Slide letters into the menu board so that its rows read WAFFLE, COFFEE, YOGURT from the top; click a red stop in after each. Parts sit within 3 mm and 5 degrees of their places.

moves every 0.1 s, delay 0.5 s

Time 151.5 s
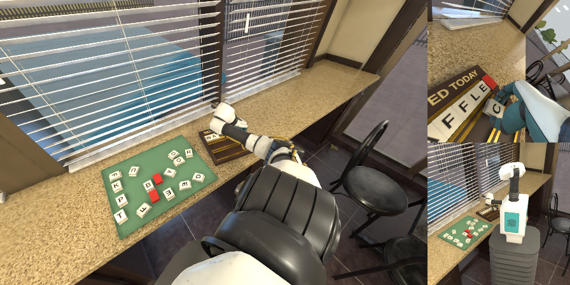C546 R533653416499600500585501552029t515526624i524569625m507569625r490543556l478542551e551596331 E444546

R501498499
hold
hold
hold
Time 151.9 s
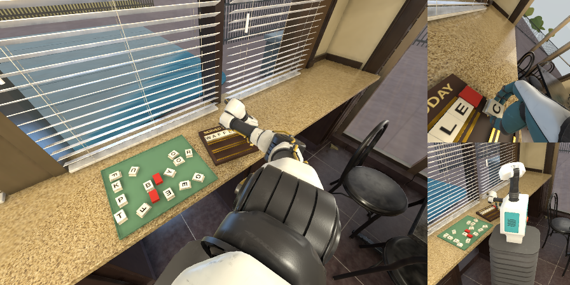C546 R544654420499600500592501540029t515526624i524569625m506569625r490543556l478542551e550595332 E444546

hold
R499497498
hold
R499497498
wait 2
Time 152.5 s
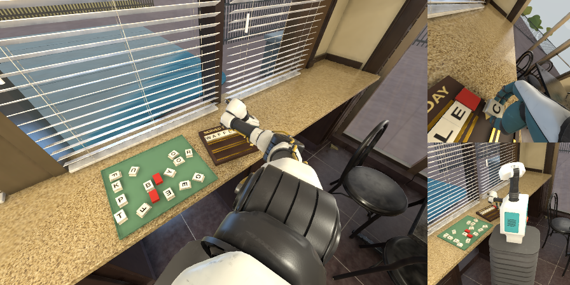C546 R545654420500600500592500539029t515526624i524569625m506569625r490543556l478542551e549595333 E444546

B501500500
B503500501
R499498499 B503499501
hold
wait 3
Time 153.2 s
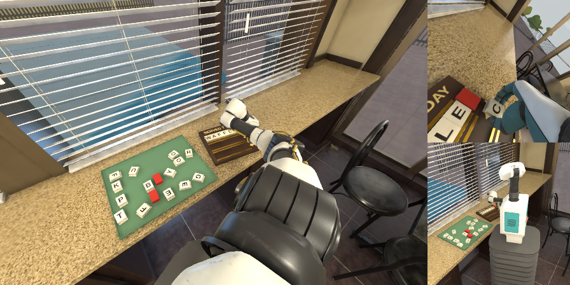C546 R545654420500600500592500539029t515526624i524569625m506569625r490543556l478542551e549595333 E444546

hold
hold
hold
R500500498
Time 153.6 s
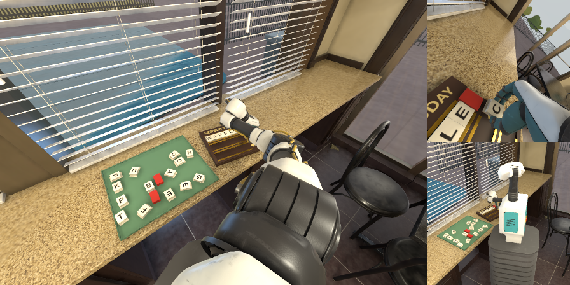C546 R545654420500600500592500539029t515526624i524569625m506569625r490543556l478542551e549595332 E444546

R500501496
R501504495501500499500
R501504496
R500504496
R500503497
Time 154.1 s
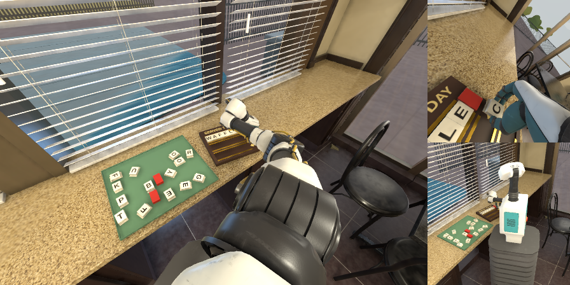C546 R545654420500600500592500539029t515526624i524569625m506569625r490543556l478542551e549595333 E444546

hold
hold
hold
R499498499500501500500
